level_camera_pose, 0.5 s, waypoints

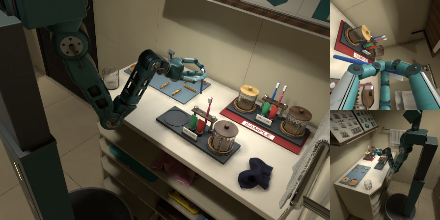R 193 564 937, 97 17 17, 24 -67 -70, 2, tips 0 -7 151, 6 4 150, -12 7 153. Base. Camera 821, 5 63 77, 100 -8 0
R548641484597517517524433430002t500500500i500500500m500500500 B500500500

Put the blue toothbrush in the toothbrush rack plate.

R552645474598518503517415450000t500510494i488493492m520488487
